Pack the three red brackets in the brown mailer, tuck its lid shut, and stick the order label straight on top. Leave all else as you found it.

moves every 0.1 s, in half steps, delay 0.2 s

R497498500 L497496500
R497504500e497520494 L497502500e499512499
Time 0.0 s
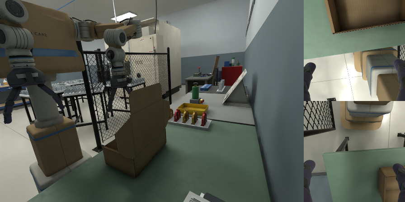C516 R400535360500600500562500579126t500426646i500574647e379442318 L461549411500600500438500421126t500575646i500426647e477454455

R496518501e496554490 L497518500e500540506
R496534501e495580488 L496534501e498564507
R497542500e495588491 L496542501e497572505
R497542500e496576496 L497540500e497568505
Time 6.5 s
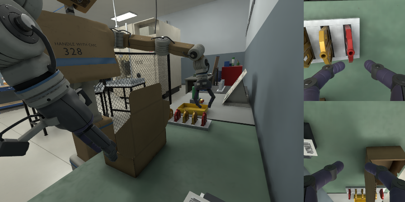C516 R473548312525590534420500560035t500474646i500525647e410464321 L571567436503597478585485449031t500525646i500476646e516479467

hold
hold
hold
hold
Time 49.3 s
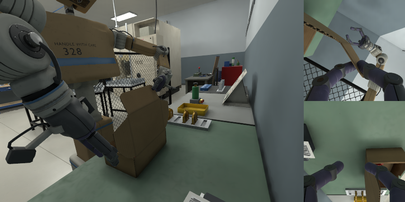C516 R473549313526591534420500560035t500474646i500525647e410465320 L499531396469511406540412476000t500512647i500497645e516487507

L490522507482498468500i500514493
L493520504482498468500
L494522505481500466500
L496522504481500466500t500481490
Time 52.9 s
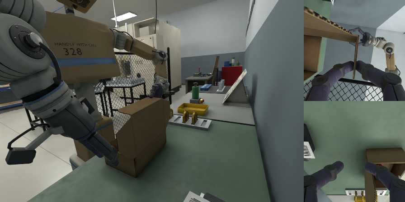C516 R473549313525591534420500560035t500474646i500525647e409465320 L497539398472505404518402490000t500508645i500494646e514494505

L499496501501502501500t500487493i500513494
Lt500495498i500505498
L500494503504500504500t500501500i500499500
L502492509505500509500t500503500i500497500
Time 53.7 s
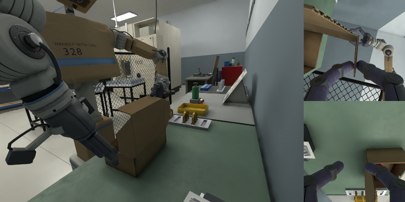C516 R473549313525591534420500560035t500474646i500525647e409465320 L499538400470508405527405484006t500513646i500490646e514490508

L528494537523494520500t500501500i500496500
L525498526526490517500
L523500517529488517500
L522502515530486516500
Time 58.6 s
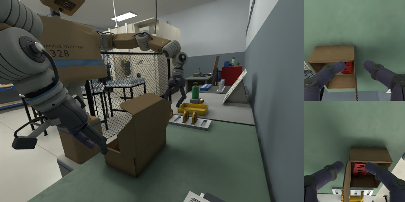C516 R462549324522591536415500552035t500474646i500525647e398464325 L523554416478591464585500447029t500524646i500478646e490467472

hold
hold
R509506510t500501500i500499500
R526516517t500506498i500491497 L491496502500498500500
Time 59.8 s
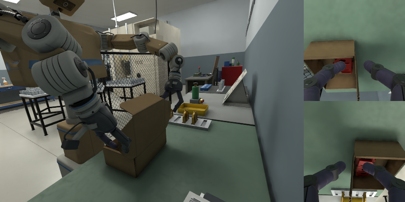C516 R474558334522591536414500551029t500477646i500523646e410475341 L518558407478591464586500448029t500524646i500478646e487471466

hold
hold
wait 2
R490494504 L494494505
hold
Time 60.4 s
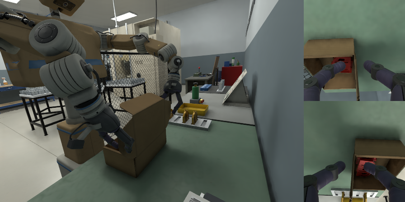C516 R475559336522591536414500551030t500477646i500523647e411475341 L518559406478591464586500448029t500524646i500478646e487472465

R490496504
hold
hold
Rt500505500i500495500 Lt500496500i500504500
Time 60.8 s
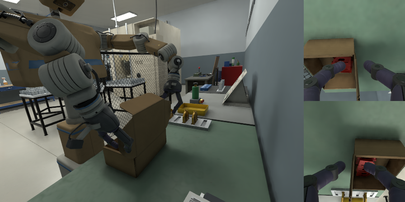C516 R475559335522591536414500552030t500477646i500523647e410474340 L518558406478591464586500448029t500524646i500478646e487471466

hold
Rt500505500i500495500 Lt500496500
Rt500505500i500495500 Lt500496500i500504500
Rt500505500i500495500 Lt500496500i500504500
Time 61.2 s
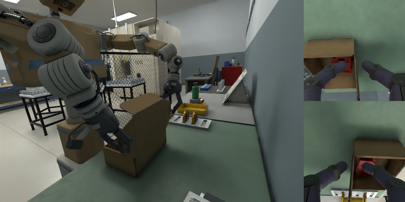C516 R475559335522591536414500551021t500482646i500519647e410474340 L518558406478591464586500448022t500520646i500481646e487471466

Rt500505500i500495500 Lt500496500
Rt500505500i500495500 Lt500496500i500504500
Rt500505500i500495500 Lt500496500i500504500
Rt500505500i500495500 Lt500496500i500504500
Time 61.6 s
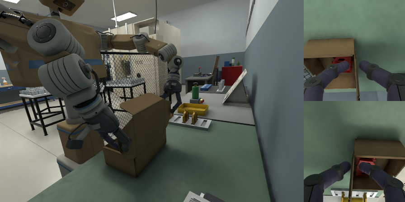C516 R475559335522591536414500551010t500487646i500514647e410474340 L518558406478591464586500448014t500515646i500485646e487471466

Rt500500499i500495500 Lt500496500i500504500
Rt500499500i500495500 Lt500496500i500504500
Ri500494500 Lt500496500i500504500
Rt500506498i500494497 Lt500498500i500504500
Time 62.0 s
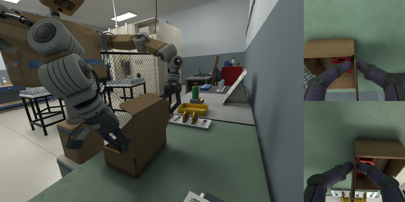C516 R475559335522591536414500551002t500489646i500508647e410474340 L518558406478591464586500448004t500510646i500489646e487471466

Rt500512495i500488493 Lt500501500i500504500
Rt500515493i500484490 Lt500499500i500500501
Rt500513494 L493498504t500494498i500506497
Ri500483491 Lt500488495i500513493
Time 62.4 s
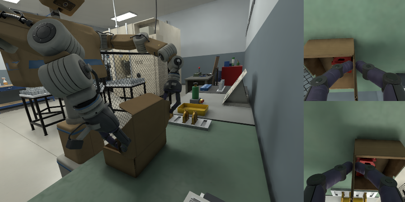C516 R475559335522591536414500551000t500492645i500506646e410474341 L518558406478591464586500448001t500510646i500492647e487471466

Lt500486493i500518490
R493494504500502500500 Lt500488494
Lt500488494
R491494505500504500500 L493496504500498500500
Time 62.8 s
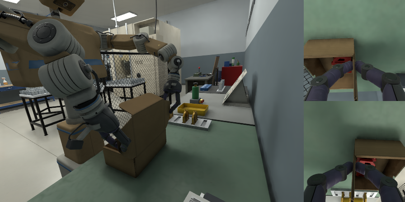C516 R475559335522591536415500552000t500492645i500506646e410474341 L518559406478591464586500448000t500507645i500493646e487471466

R490496507500510500500 L491496505500490500500
R488496508500518500500 L488498505500480500500
R485496511500528500500 L484498506501472501500
R485496513500534500500 L483498508501466501500
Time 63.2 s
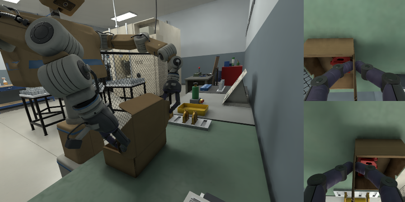C516 R474559336525591534419500558000t500492645i500506646e408473337 L517559406481591462589500455000t500507645i500493646e489470469

R484496515500536500500 L481498506500464500500
R485496516500538500500 L480498505500464500500
R486496520500536500500 L476496503499464501500
R487496522501536499500 L476496503499462501500
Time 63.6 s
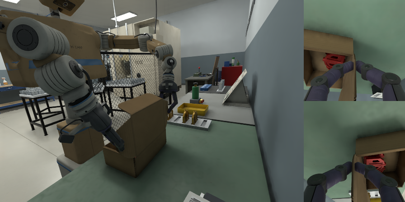C516 R472559337533591526437501578000t500492645i500506646e397474326 L515559407491591459598500479000t500507645i500493645e493470479

R487496525501538499500 L473496500499462501500
R489496526503538500500 L473498497500462500500
R491496526503536500500 L475498496499464499500
R493496525500536500500 L475498496497464500500
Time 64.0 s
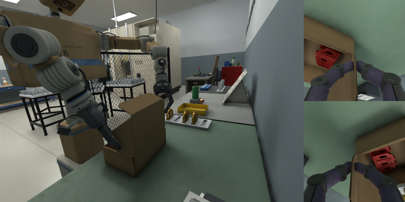C516 R470559341539591516461500592000t500492645i500506646e391477321 L511558408503591458600500508000t500508645i500494645e494471486

R496498525500536500500 L475498493499462501500
R497498527501536499500 L476498492500462500500
R497498527501536499500 L476500492500464500500
R497500527500538500500 L477500489500464500500
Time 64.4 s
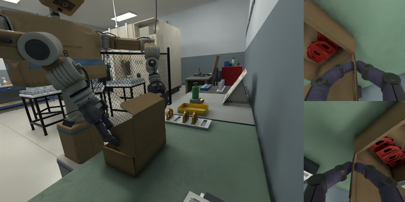C516 R469558345542591505488500599000t500492645i500506646e391480322 L507558407515591460594500535000t500508645i500494645e494474486

R500500527500538500500 L477502489500464500500
R500500527499536499500 L478502487499462499500
R500500527499536499500 L478502487499462499500
R501502526499538499500 L478504487497462497500
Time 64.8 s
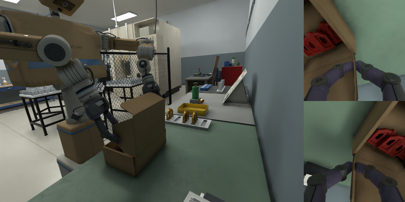C516 R469558349543590493515500599000t500492645i500506646e394483326 L503558405526590465581500559000t500508645i500494645e492476480

R501504526499538496500 L480504486497462497500
R501504526497536494500 L480506486496462496500e477510448
R500506524496534493500 L478508487495464494500
R499508525493534490500 L478510490492466491500
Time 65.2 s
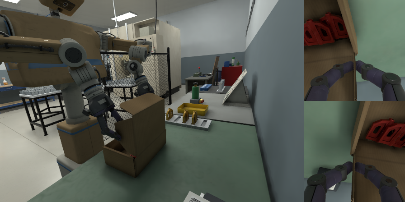C516 R470559353542589481542500591000t500492645i500506646e400486332 L499559402537589471561500579000t500507645i500494645e488478471

R496512525492530485500t500513494i500484492 L478514493489472485500
R492516524490522480500 L479518497487478479500
R488520519487512474500 L479522503484486476500
R482526516482504471500 L480526507483494472500
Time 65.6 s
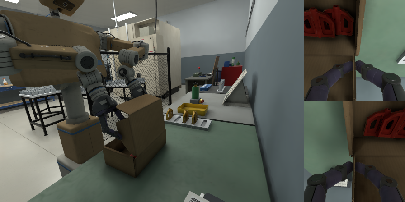C516 R469561357547582467560498580000t500492645i500506646e404491340 L496561401551582473544502590000t500507645i500494645e483484464

R479528513479498470500 L481530512483502469500
R480530510479494473500 L484530515483506466500
R481528506479490476500 L486528515488510468500
R481526503480488478500 L491526514490512471500
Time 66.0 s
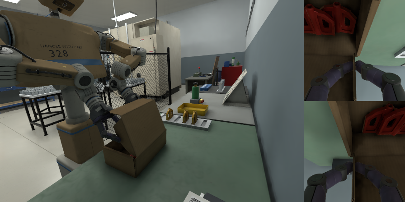C516 R466566359562565456560496580000t500492645i500506646e401496341 L493566402567565464544504590000t500507645i500494645e480492464

R486518499484490482500 L495518512493510477500
R492510500489492491500 L497510508495506486500
R494504500495496497500
L497500503
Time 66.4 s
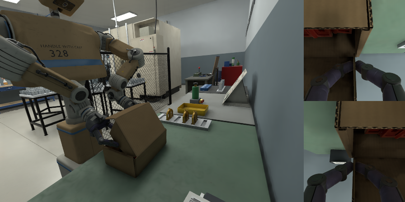C516 R464570359573551454554499584000t500492645i500506646e407492345 L492570404574551456550501587000t500507645i500494645e477493460

Lt500487494i500516493
hold
Lt500490496i500512495
Lt500497499i500504498
Lt500501500i500499500
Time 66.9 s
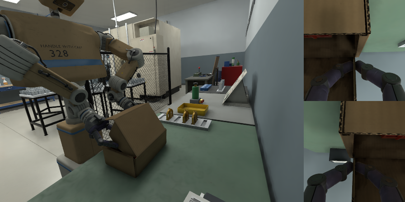C516 R464570359573550454553499584000t500492645i500506646e407492345 L492570405574550456550501586000t500508646i500493646e477493460

Lt500503500i500497500
Lt500505500i500495500
Lt500506499i500494500
Lt500505499
Ri500485493 Lt500503500i500497501
Lt500501501i500498501
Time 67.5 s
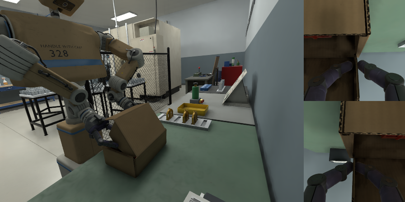C516 R464570359573550454553499584000t500492645i500506646e407492345 L492571405574550456550501586010t500514646i500488646e477493460

L497498503
L494498505t500499500
L487500512500502500500
L483502520501504501500
